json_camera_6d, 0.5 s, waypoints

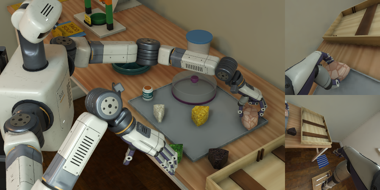R 17 173 1152, 1 81 59, 100 5 -8, 96, tips 15 -12 123, 21 106 124, 4 106 125, -13 107 122, -28 104 102. L 423 74 1754, 4 84 54, -100 1 5, 53, tips 15 -11 124, 24 -80 125, 6 -80 126, -10 -40 65, -21 -39 59. Base. Camera 1156, -1 -81 -59
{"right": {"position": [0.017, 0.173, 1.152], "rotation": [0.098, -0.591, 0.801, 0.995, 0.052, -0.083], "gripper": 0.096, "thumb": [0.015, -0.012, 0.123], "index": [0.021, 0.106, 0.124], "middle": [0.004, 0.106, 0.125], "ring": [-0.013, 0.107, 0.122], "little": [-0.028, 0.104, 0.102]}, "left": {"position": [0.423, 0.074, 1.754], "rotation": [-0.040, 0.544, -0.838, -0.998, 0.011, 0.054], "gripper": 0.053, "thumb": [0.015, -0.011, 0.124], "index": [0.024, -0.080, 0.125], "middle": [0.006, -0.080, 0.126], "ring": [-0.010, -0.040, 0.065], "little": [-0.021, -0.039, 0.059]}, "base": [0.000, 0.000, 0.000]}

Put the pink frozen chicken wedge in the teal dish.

{"right": {"position": [0.017, 0.173, 1.152], "rotation": [0.097, -0.591, 0.801, 0.995, 0.052, -0.083], "gripper": 0.096, "thumb": [0.015, -0.012, 0.123], "index": [0.021, 0.106, 0.124], "middle": [0.004, 0.106, 0.125], "ring": [-0.013, 0.107, 0.122], "little": [-0.028, 0.104, 0.102]}, "left": {"position": [0.421, 0.056, 1.742], "rotation": [-0.040, 0.544, -0.838, -0.998, 0.011, 0.054], "gripper": 0.037, "thumb": [0.017, -0.036, 0.120], "index": [0.022, -0.066, 0.123], "middle": [0.006, -0.067, 0.122], "ring": [-0.010, -0.040, 0.060], "little": [-0.021, -0.040, 0.055]}, "base": [0.000, 0.000, 0.000]}
